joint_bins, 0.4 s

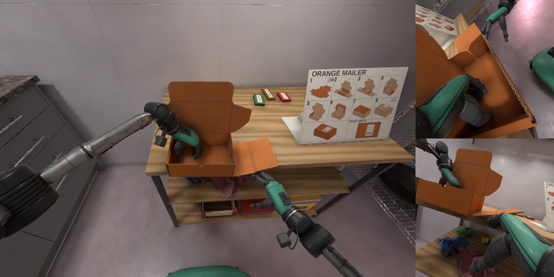R joints -29 36 -6 115 -2 7 51, 396 -190 746, 52 49 -70, 81 -1 59, 96, tips 15 -12 123, 21 106 124, 4 105 126, -13 106 121, -28 105 102. L joints 64 27 -64 79 -102 72 135, 523 44 801, -1 16 -99, -6 99 16, 40, tips 15 -19 125, 21 -75 125, 4 -74 125, -12 -75 122, -28 -76 109. Torso joints 233. Base. Head -4 38. Camera 142 -5 1286, 70 -5 -72, -7 -100 1

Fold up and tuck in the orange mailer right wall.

151 203 111 124 142 145 159 255 128 128 128 128 128 128 129 129 127 128 128 128 128 128 128 128 129 128 129 128 128 128 130 128 128 128 128 128 128 128 128 128 128 128 128 128 128 128 128 128 128 128 128 128
